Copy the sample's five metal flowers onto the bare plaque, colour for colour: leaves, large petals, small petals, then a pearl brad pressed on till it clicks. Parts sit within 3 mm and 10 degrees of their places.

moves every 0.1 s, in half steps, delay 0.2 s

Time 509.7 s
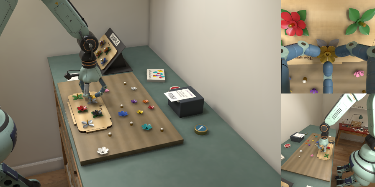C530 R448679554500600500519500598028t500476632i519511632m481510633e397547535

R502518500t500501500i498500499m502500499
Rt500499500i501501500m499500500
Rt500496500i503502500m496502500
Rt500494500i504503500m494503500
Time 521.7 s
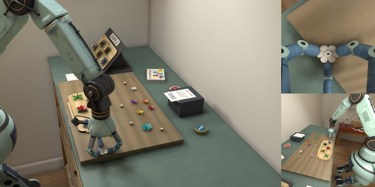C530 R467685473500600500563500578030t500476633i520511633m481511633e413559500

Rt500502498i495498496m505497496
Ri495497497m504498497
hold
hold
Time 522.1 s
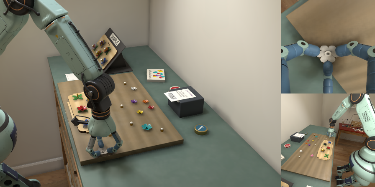C530 R468686473500600500563500578029t500476632i520511632m482510632e413559500

R500480500500498500500i495498498
R498458502500494500500
R496432508500490500500
R492422520500488500500
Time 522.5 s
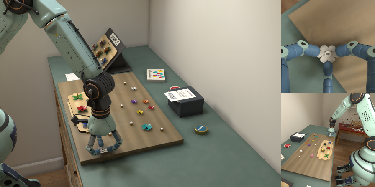C530 R467681473500600500561500579029t500476632i520511632m482510632e411557501

R481442550500486500500
R468470579500484502500
R464488595500484502500
R462498595500486500500
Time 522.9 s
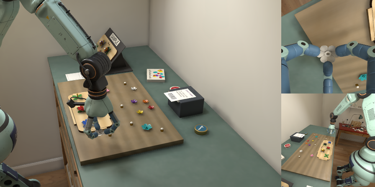C530 R462669486500600500552500586029t500476632i520511632m482510632e402549508

R462500595500486500500
R462500595502486502500
R464500595502486502500
R462502595502486500500
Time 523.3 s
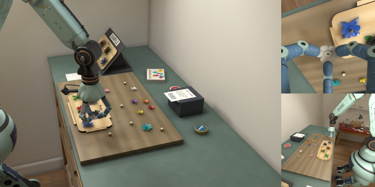C530 R455668504500600499543500590029t500476632i520511632m482510632e394544517

R462500595502486500500
R462500595502486502500
R462500595502486502500
R464500595502486500500
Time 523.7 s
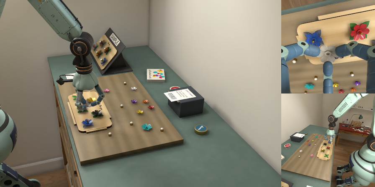C530 R447668526500600499533501594029t500476632i520511632m482510632e388541524

R464500595502486500500
R462500597502486500500
R464502593502486502500
R466504589502486502500
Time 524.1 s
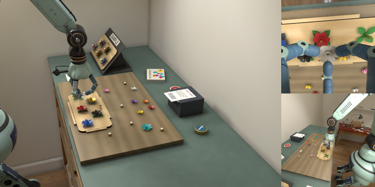C530 R439668547501600499523500597029t500476632i520511632m482510632e383540529

R474510573
R483512550
R491508526502500500500
hold
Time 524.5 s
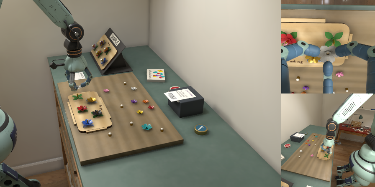C530 R433670562500600500517500599029t500476632i520511632m482510632e384541534

hold
hold
R500516500
R500530500
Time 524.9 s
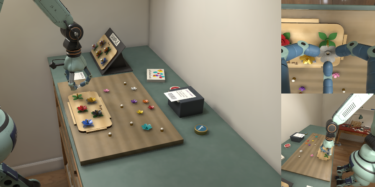C530 R433670563500600500517500599029t500476632i520511632m482510632e384541534

R500532498
R500524498
R500520500
R500516500
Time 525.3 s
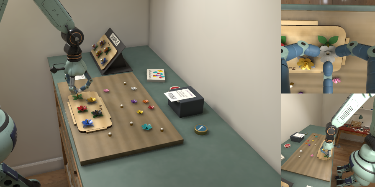C530 R432677563500600500517500599029t500476632i520511632m482510632e388543536

hold
hold
R500500500
hold
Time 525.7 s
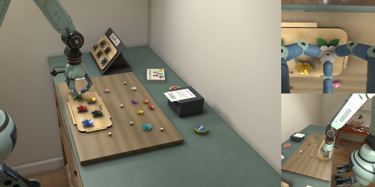C530 R432679563500600500517500599029t500476632i520511632m482510632e389544537

R500502500
R500512500
R500522500t500501500i496499498m504499499
R502516500i498500500m501500500
Rt500499500i501501500m499501500
Rt500496500i503502500m497502500
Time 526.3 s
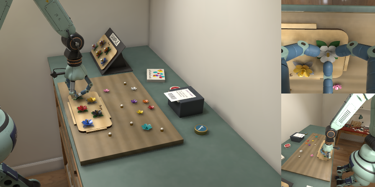C530 R432682563500600500517500599029t500476632i520511632m482510633e392545538

R500502500t500494501i505503500m495503500
Rt500497500m494503500
Rt500499500
hold
